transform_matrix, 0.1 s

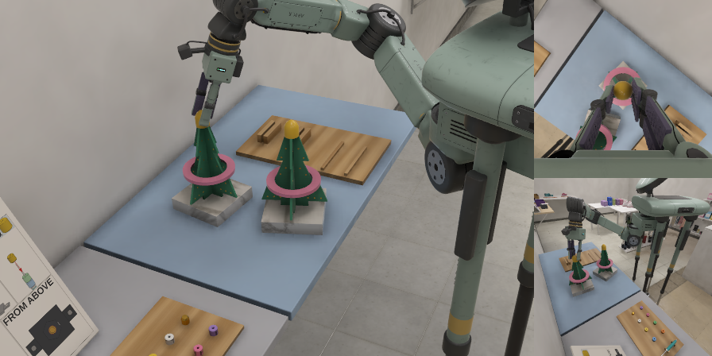R 673 277 233, 19 29 -94, 84 -55 0, 28. Base. Camera -349 993 911, 63 -54 -57, -68 -73 -6
matrix: 0.513 0.838 0.187 0.673 0.786 -0.546 0.290 0.277 0.345 -0.002 -0.939 0.233; gripper: 0.028
base: 0.000 0.000 0.000

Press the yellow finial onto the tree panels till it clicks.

matrix: 0.513 0.838 0.186 0.673 0.786 -0.545 0.290 0.277 0.345 -0.002 -0.939 0.233; gripper: 0.045
